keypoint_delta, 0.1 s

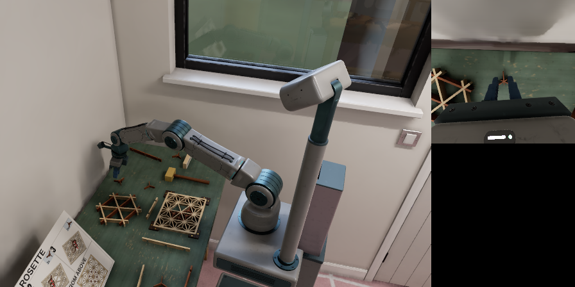R -422 1159 1292, -20 98 1, 8 1 100, 20. Base. Camera 2064, 3 59 80, 100 -5 0

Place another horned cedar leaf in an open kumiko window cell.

R496503502499500501499500501 B500500500
